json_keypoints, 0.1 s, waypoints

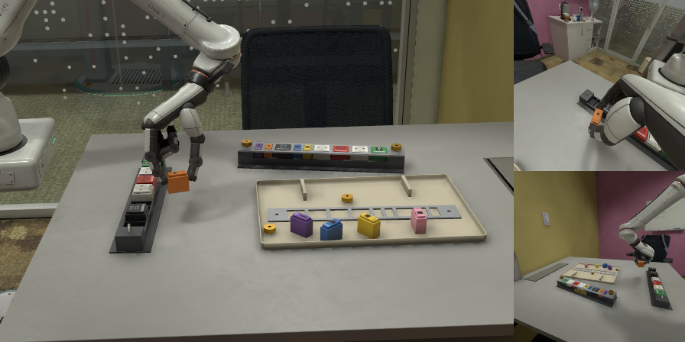R 505 -249 119, 8 -37 -92, -98 -19 0, 23, tips 21 36 176, 21 96 178, 9 64 89, -14 60 80, -31 59 73. Base. Camera 558 -1625 741, 8 91 -41, 100 -9 -2
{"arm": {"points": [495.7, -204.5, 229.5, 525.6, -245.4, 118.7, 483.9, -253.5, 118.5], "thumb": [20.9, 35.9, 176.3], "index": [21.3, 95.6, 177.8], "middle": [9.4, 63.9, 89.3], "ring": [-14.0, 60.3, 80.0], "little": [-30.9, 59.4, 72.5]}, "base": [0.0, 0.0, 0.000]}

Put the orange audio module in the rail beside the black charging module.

{"arm": {"points": [433.6, -229.1, 219.3, 444.8, -274.9, 108.2, 418.2, -274.6, 108.5], "thumb": [22.2, 52.5, 172.6], "index": [23.4, 80.0, 174.2], "middle": [9.4, 64.0, 89.4], "ring": [-14.7, 60.0, 80.5], "little": [-30.2, 59.0, 72.9]}, "base": [0.7, -1.0, 0.000]}
